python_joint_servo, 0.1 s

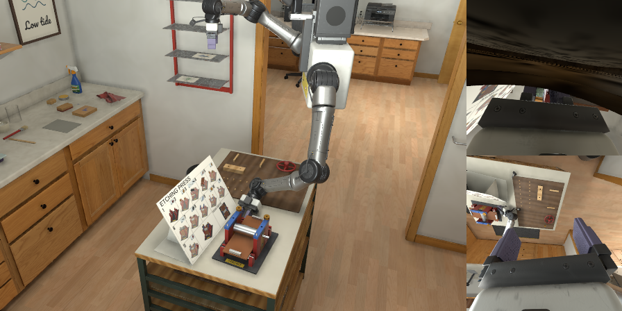R joints 122 21 -99 79 -62 98 -122, 544 -87 699, 0 0 -100, 0 -100 0, 94. L joints 1 33 -46 80 -33 -80 -60, 368 407 25, 42 75 -50, -87 48 -1, 23. Torso joints 749. Base. Camera 345 1841 1195, 4 -86 -50, -100 -5 1
right.servo_j([2.123, 0.373, -1.733, 1.383, -1.075, 1.712, -2.138])
right.gripper.move(0.094)
left.servo_j([0.025, 0.577, -0.800, 1.402, -0.579, -1.394, -1.042])
left.gripper.move(0.023)
torso.move(0.749)
base.move(0.000, 0.000, 0.000)

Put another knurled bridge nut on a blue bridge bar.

left.servo_j([0.016, 0.596, -0.793, 1.446, -0.569, -1.414, -1.059])
left.gripper.move(0.000)
